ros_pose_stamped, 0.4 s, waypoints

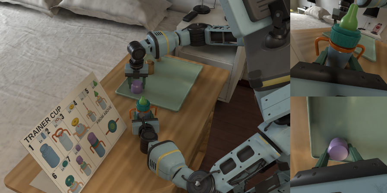R 632 -240 38, 0 0 -100, -99 -15 0, 58. L 564 -30 48, 28 -94 -18, -96 -29 0, 59. Base. Camera 383 963 996, 13 -76 -64, -99 -17 0
right_pose: {position: {x: 0.6319, y: -0.2396, z: 0.0382}, orientation: {x: 0.757, y: -0.653, z: 0.001, w: 0.001}}
right_gripper: {position: 0.0576}
left_pose: {position: {x: 0.5637, y: -0.0305, z: 0.0476}, orientation: {x: 0.618, y: -0.458, z: 0.512, w: 0.381}}
left_gripper: {position: 0.0588}
base: {forward: 0.0000, left: 0.0000, turn_left: 0.000}

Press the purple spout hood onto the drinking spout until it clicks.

right_pose: {position: {x: 0.5995, y: -0.1356, z: 0.1511}, orientation: {x: 0.796, y: -0.605, z: 0.001, w: 0.002}}
right_gripper: {position: 0.0476}
left_pose: {position: {x: 0.5640, y: -0.0305, z: 0.0469}, orientation: {x: 0.618, y: -0.459, z: 0.513, w: 0.380}}
left_gripper: {position: 0.0489}
base: {forward: -0.0001, left: 0.0001, turn_left: 0.000}
